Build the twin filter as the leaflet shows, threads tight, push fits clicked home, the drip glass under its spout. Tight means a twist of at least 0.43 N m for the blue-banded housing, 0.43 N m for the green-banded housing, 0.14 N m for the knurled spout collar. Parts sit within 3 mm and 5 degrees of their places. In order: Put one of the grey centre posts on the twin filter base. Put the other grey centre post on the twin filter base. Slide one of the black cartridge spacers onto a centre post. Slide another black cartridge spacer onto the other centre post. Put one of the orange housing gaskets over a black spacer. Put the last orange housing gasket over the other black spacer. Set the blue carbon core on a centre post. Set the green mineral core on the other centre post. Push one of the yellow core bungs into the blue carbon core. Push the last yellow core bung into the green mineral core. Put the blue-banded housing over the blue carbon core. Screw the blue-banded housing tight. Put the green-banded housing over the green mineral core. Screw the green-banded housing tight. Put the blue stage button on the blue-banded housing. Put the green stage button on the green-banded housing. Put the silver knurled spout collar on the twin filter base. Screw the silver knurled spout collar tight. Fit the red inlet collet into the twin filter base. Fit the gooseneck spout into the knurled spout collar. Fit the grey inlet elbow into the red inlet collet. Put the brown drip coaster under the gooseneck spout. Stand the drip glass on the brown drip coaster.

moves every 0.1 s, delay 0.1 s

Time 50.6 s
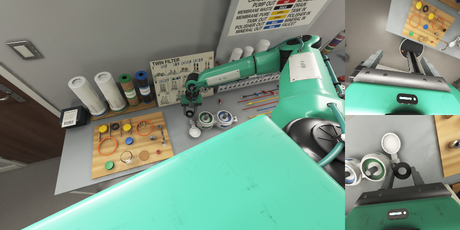C557 R526659361501599483400500494048e602559351 L393548280500600500590500544110e365486191 E475557

R565492504e545488467
R565494503
R564496502
R561498500
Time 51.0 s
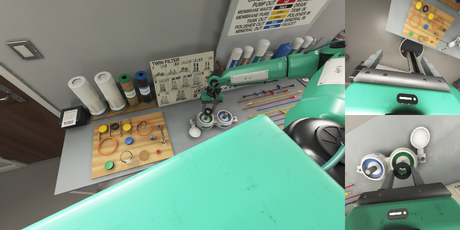C557 R550656363501599483400500494048e622554336 L393548280500600500590500544110e365486192 E475557

R556499498
R543500497
R531500498
R520501498
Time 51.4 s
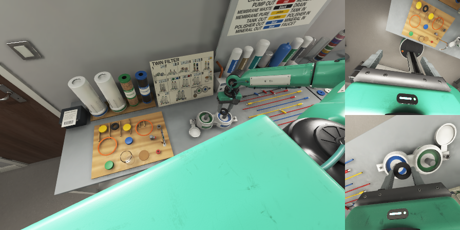C557 R573656363501599483400500494048e635553321 L393548280500600500590500544110e364486192 E475557

R513502498
R506504498500500500500
R503506499
R500505499
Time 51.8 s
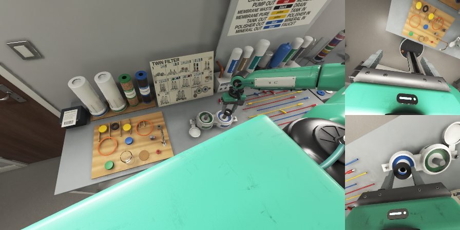C557 R579658363501599483400500494048e637553318 L393548281500600500590500544110e364486192 E475557

R500503499
hold
hold
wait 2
R499499499
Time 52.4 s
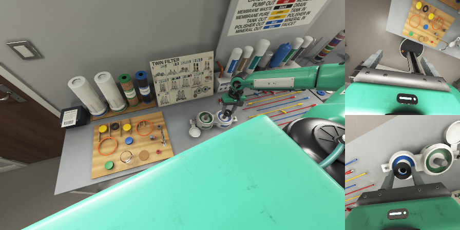C557 R579659363501599483400500494048e637553318 L393548280500600500590500544110e364486192 E475557

R498499498
hold
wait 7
R500499500
R500499502
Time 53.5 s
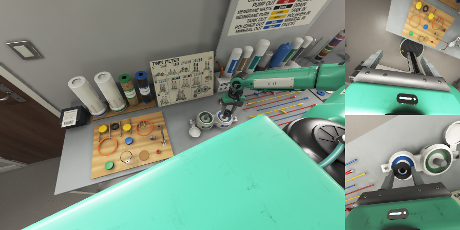C557 R579659362501599483400500494048e636553319 L393548280500600500590500544110e364486192 E475557

R499501501
R499504499
R500510499
R500514499
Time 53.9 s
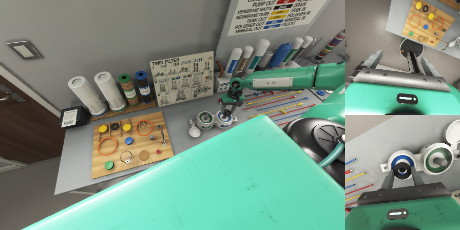C557 R579660363501599483400500494048e636554319 L393548280500600500590500544110e364486192 E475557

R500517499
R500517499
R500519498e491503512
R500520498e491502512
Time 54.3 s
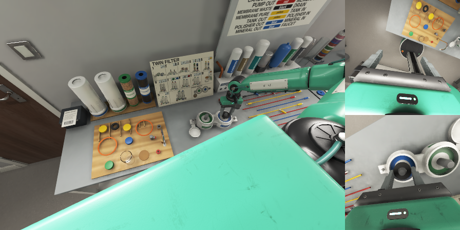C557 R579666363501599483400500494048e634555323 L393548281500600500590500544110e365486192 E475557

R500517498
R500513498
R500510498
R500511497
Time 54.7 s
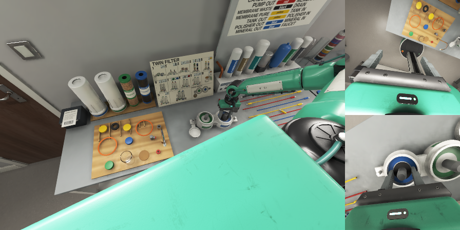C557 R579673363501599483400500494048e631556326 L393549281500600500590500544110e365486192 E475557

hold
R500510497
R500507498
R500502498
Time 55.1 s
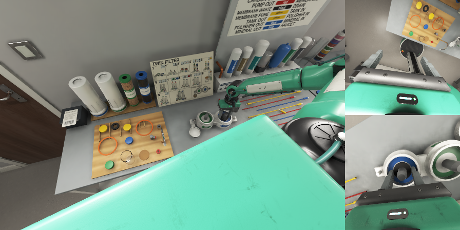C557 R579673364501599483400500494048e631556327 L392549281500600500590500544110e365486193 E475557

R500500498
R500499498
hold
R499498499
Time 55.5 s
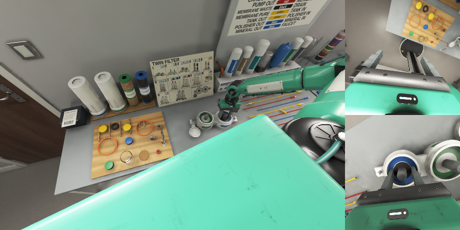C557 R579672363501599483400500494048e631556325 L393548281500600500590500544110e364486192 E475557

hold
hold
R499498499500500500510
R499498499500500500507
hold
